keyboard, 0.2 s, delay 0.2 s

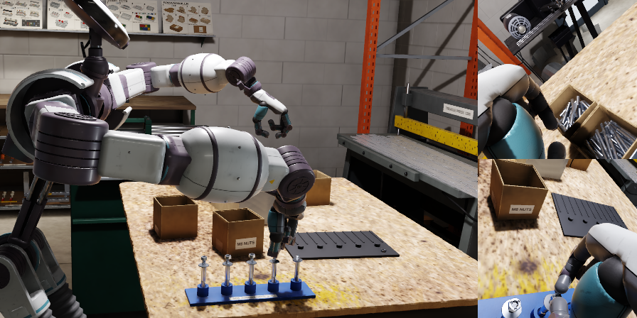R 108 521 1363, -13 99 -1, 34 6 94, 0, tips 25 43 134, 27 70 135, 9 56 80. L 130 393 2149, 0 100 0, -100 0 0, 8, tips 24 -38 133, 26 -79 136, 9 -54 93. Base. Camera 615, 1 21 98, 100 -4 0

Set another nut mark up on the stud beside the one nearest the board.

R> a1 r3 middle 0 0 1 L> x1
